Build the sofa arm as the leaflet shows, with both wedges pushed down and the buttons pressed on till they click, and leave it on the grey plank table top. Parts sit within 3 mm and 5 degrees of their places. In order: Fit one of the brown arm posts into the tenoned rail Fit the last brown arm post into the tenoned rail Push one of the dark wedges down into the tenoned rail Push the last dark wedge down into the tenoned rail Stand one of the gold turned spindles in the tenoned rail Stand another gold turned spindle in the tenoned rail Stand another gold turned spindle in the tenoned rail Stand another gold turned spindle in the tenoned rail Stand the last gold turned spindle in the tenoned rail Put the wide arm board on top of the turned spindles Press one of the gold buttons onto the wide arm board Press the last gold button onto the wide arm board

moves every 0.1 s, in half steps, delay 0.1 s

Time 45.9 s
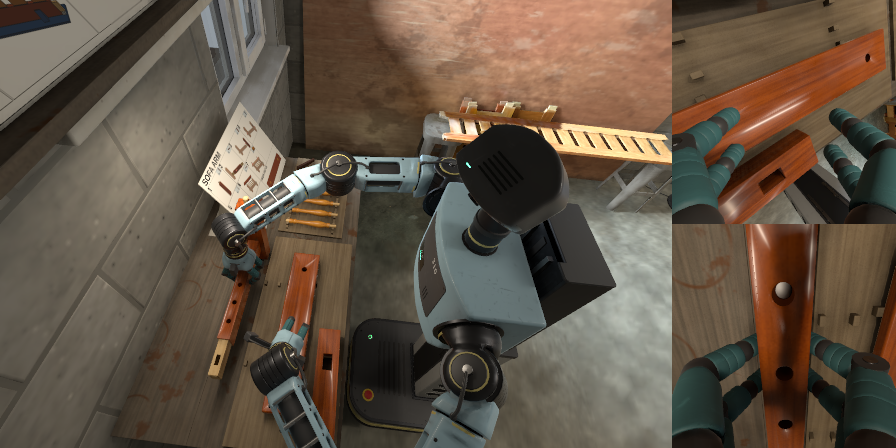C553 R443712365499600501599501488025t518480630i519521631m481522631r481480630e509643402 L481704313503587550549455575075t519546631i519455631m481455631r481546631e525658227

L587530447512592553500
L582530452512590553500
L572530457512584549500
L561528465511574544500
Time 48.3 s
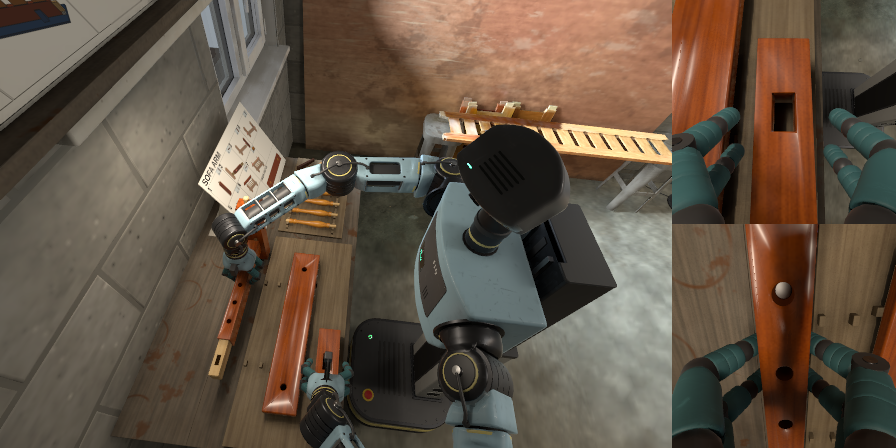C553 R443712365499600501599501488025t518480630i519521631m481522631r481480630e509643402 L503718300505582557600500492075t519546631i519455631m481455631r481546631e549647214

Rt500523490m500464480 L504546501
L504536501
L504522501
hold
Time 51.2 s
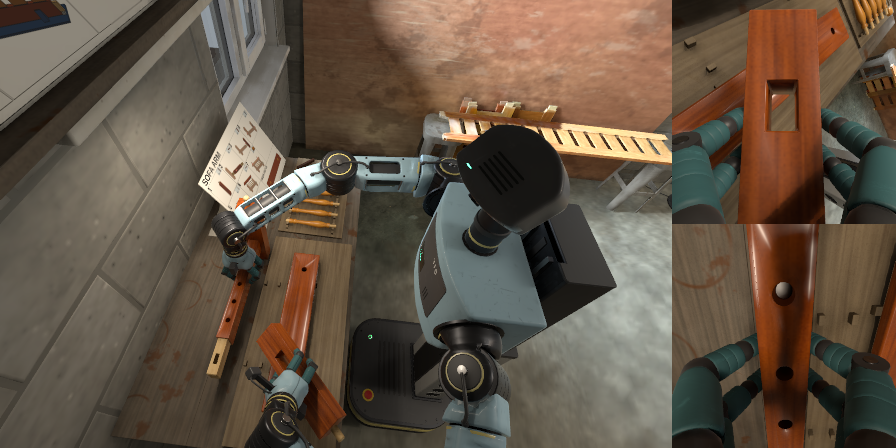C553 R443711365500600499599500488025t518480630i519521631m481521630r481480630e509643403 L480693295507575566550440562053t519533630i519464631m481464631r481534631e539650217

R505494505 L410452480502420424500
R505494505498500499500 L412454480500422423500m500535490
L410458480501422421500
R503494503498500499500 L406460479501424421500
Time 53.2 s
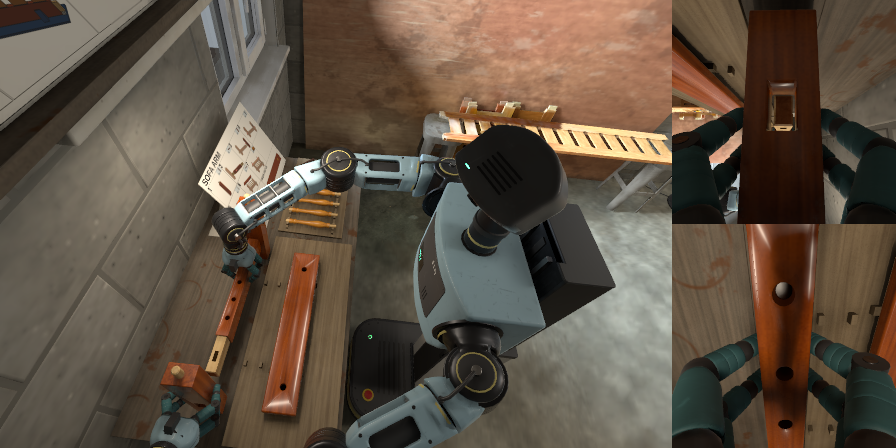C553 R443710366500600497599500487025t518480630i519521631m481521631r481480630e509643405 L433700284509560580401500512053t519533630i519464631m481464631r481534631e504656252

L508494502
hold
R503494503498500499500 L508496510
L509500521502502501500
R503492503496500499500 L510504532
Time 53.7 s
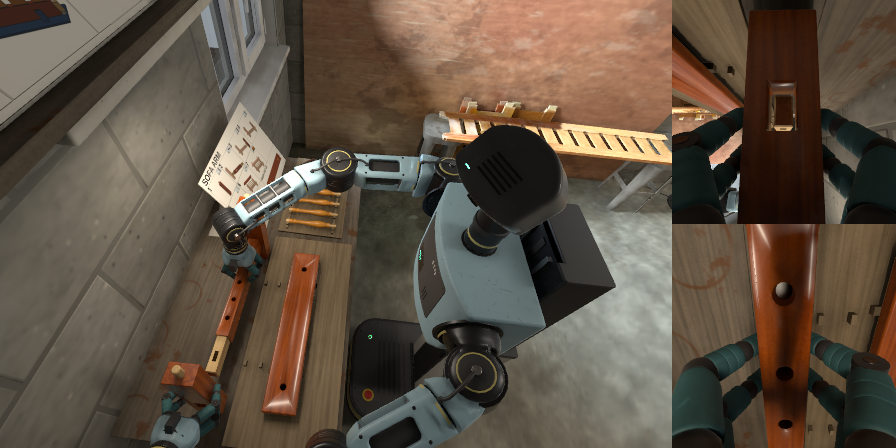C553 R443710366500600496599500487025t518480630i519521631m481521631r481480630e509643405 L433700285510560580401500512053t519533630i519464631m481464631r481534631e504656252

L509504534
L509502527502502501500
hold
hold
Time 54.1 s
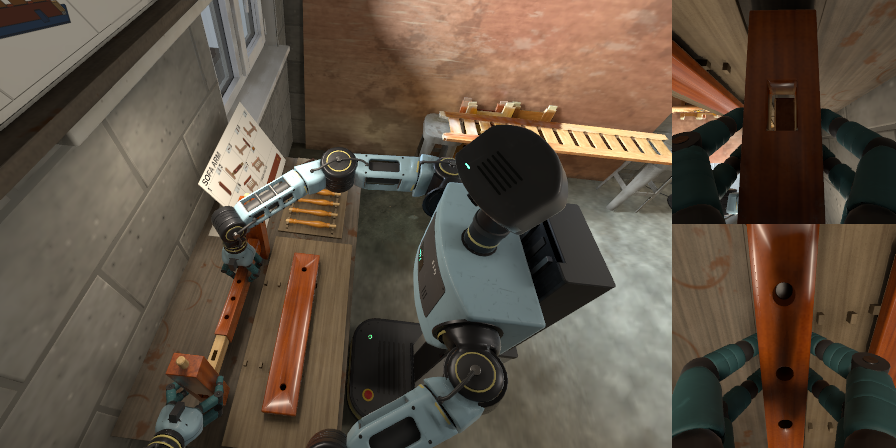C553 R443710366500600495599499487025t518480630i519521631m481521631r481480630e509643405 L433701289510559580401500513053t519533630i519464631m481464631r481534631e504658252

L507496504
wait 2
Rt500522491i500462479
hold
L507494504
L509494505
hold
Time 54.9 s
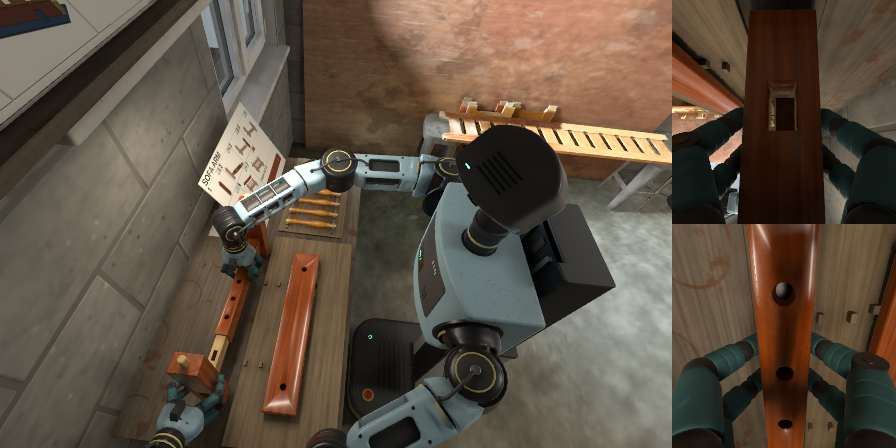C553 R443710366500600495599499487025t518480630i519521631m481521630r481480630e509643405 L433701290511559580401500513053t519533630i519464631m481464631r481534631e504658252

L510494503
Lt500476494
hold
hold
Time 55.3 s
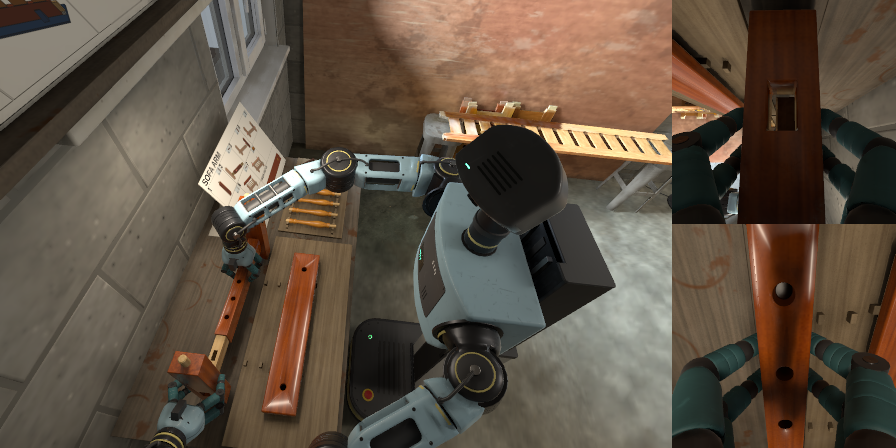C553 R443710366500600495599499487025t518480630i519521631m481521630r481480630e509643405 L434701290511559580401500513053t519533630i519464631m481464631r481534631e505658251

hold
L505494505
L502494509499502502500
L501494511
L503496513
L505496514
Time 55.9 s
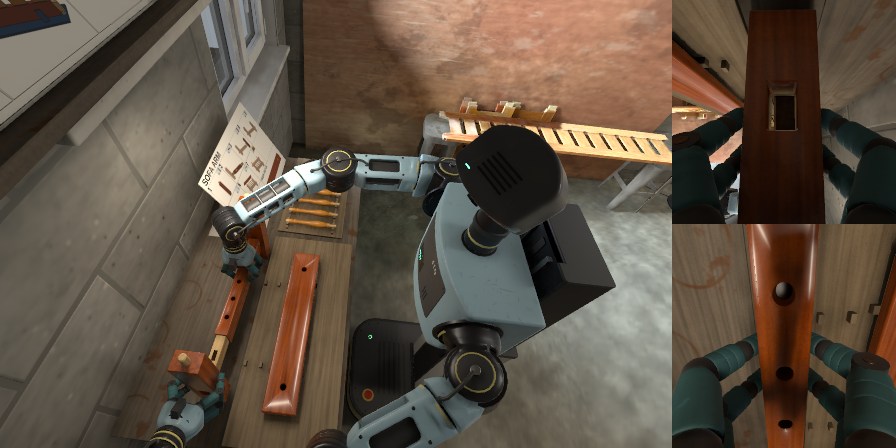C553 R443710366500600495599499487025t518480630i519521631m481521630r481480630e509643405 L433701291511559580401499514053t519533630i519464631m481464631r481534631e504658252

L508496517
L508496517
L508496517
L508496517
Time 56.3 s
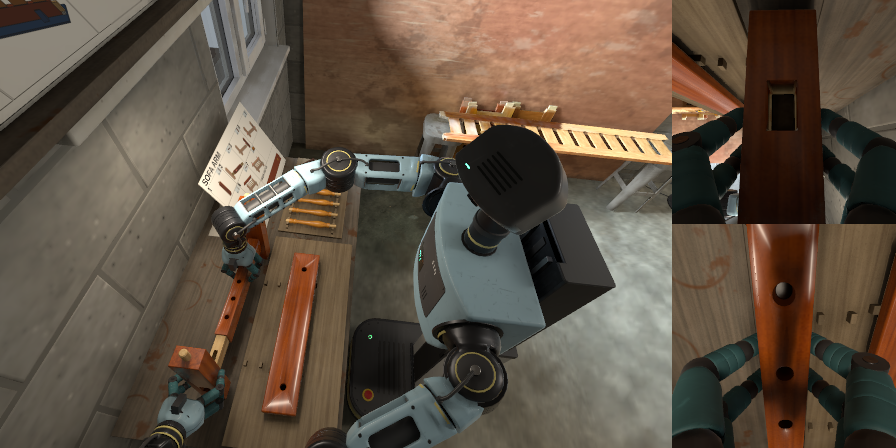C553 R443710366500600496599499487025t518480630i519521631m481521631r481480630e509643405 L433701293511559580401499514053t519533630i519464631m481464631r481534631e504658252

L508496517
L508494515
L508494515
L508496515
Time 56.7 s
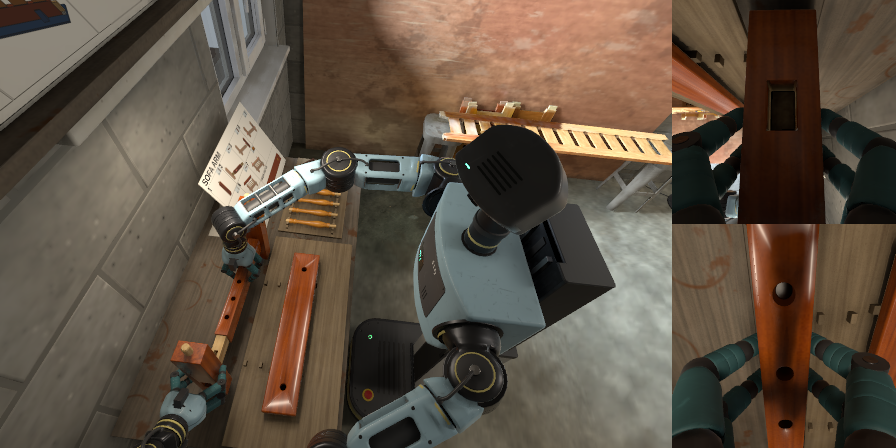C553 R443710366500600496599499487025t518480630i519521631m481521631r481480630e509643405 L434701295511559580401499514053t519533630i519464631m481464631r481534631e505659251

L508496517
L508496517
L508496517
L508496517
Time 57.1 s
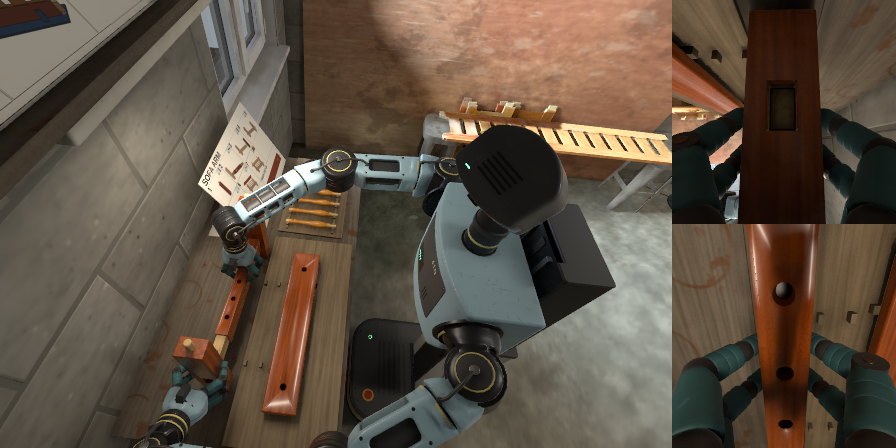C553 R443710366500600495599499487025t518480630i519521631m481521631r481480630e509643405 L434701297511559580401499514053t519533630i519464631m481464631r481534631e505659251

L506496514
Ri500462478m500463479 L506496516
L506496516
L507496512
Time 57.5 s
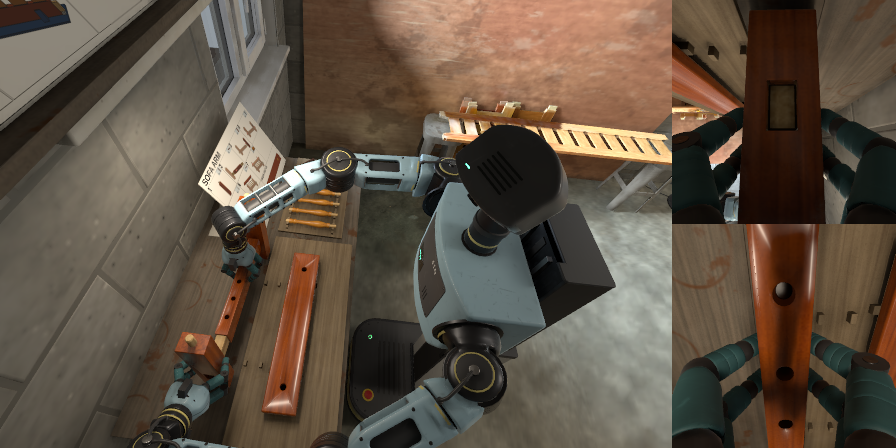C553 R443710366500600496599499487025t518480630i519521631m481521631r481480630e509643405 L434701300511559580401499514053t519533630i519464631m481464631r481534631e505659251

hold
hold
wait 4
L503496503
hold
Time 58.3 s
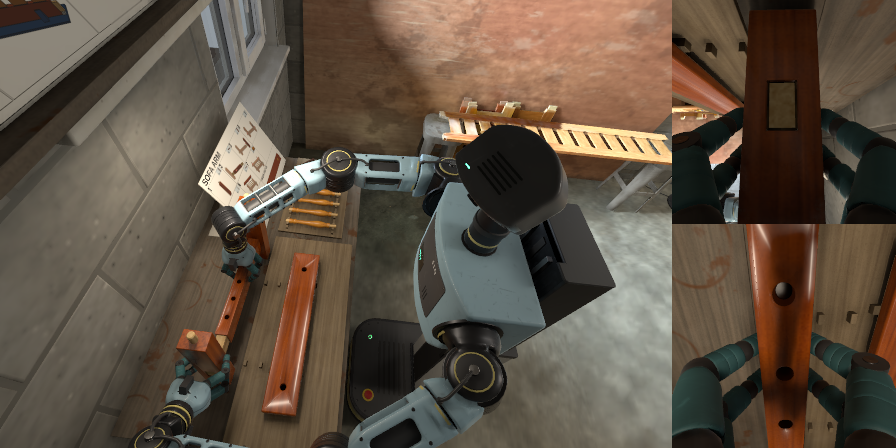C553 R443710366500600495599499487025t518480630i519521631m481521631r481480630e509643405 L434701300511559580401499514053t519533630i519464631m481464631r481534631e505660251

hold
hold
L505496512
L508496523
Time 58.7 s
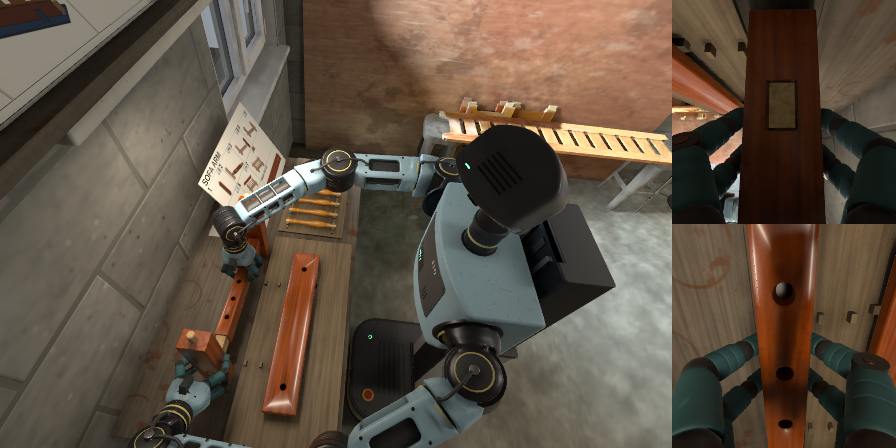C553 R443710366500600495599499487025t518480630i519521631m481521630r481480630e509643405 L434701301511559580401499514053t519533630i519464631m481464631r481534631e505660251

L509496534
L510498538501498502500
L510498540
L510498540
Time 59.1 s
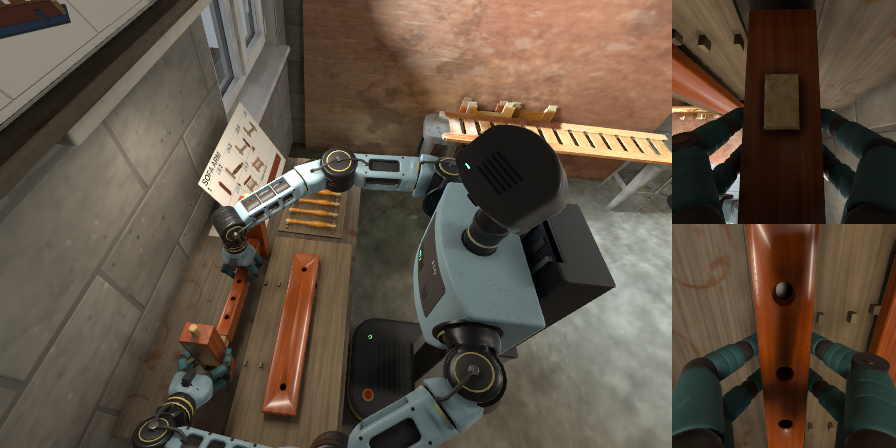C553 R442710366500600495599499487025t518480630i519521631m481521630r481480630e509643405 L435702306511559580401499514053t519533630i519464631m481464631r481534631e505660251

L508496538
L508496531
L507496521
hold
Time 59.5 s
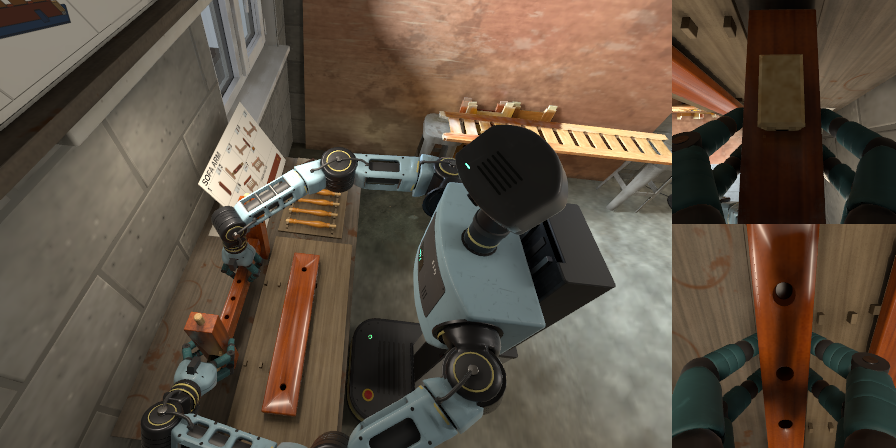C553 R442710366500600496599499487025t518480630i519521631m481521631r481480630e509643405 L435702310510559580401499514053t519533630i519464631m481464631r481534631e505661251

hold
hold
L505496504
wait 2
R504498501 L504500501
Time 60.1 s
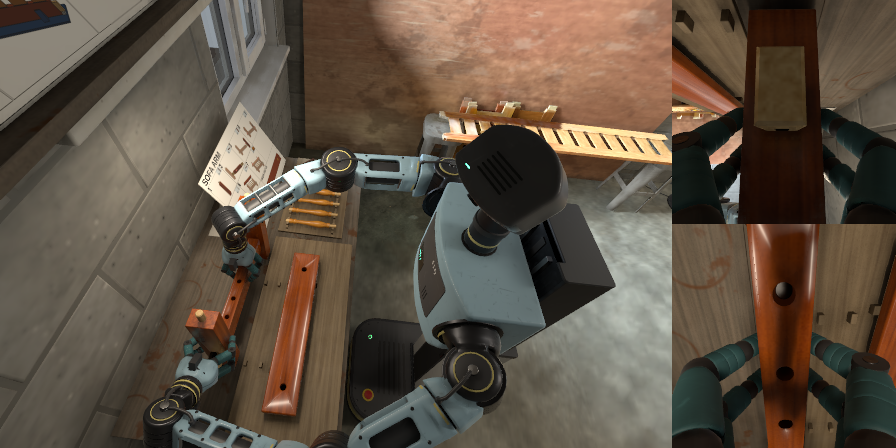C553 R443710366500600496599499487025t518480630i519521631m481521631r481480630e509643405 L436702312510559580401499514053t519533630i519464631m481464631r481534631e505661251

R504500501501498498500 L502506499502498501500
R502502499502498499500 L502510499504498499500
R502502499 L502512499
R503502497504500499500t500521492 L503512497504500499500
